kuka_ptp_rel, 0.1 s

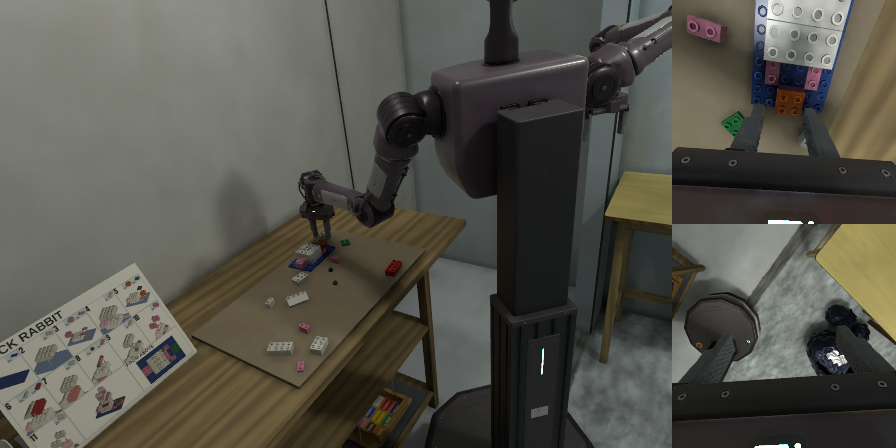R joints 0 113 -14 108 -70 18 108, 369 -490 299, 0 0 -100, 0 -100 0, 110. L joints 23 12 26 65 -23 -90 -43, 528 437 67, 0 0 -100, 60 80 1, 42. Torso joints 856. Base. Camera -957 487 864, 89 -6 -46, -15 -98 -15

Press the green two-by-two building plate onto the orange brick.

L: PTP_REL {A1 -0.81, A2 -1.14, A3 -1.27, A4 1.73, A5 3.13, A6 -0.56, A7 4.31}
